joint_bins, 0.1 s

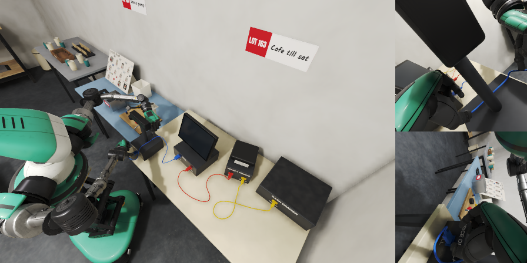R joints 126 6 -109 113 122 -18 -65, 294 223 88, 33 43 -84, -78 63 2, 20, tips 15 22 124, 15 72 126, 6 44 74, -10 40 66, -22 39 60. L joints 109 107 -94 114 -41 60 119, 415 343 136, 16 -33 -93, -53 77 -36, 16, tips 15 -25 125, 15 -68 126, 6 -44 74, -10 -40 66, -22 -39 59. Torso joints 180. Base. Camera 712 -384 963, -2 68 -74, 100 5 2

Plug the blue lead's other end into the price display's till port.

129 128 128 129 128 128 129 54 128 128 128 128 128 128 128 128 128 128 128 128 128 128 128 128 128 128 128 128 128 128 41 128 128 128 128 128 128 128 128 128 128 128 128 128 128 128 128 128 128 128
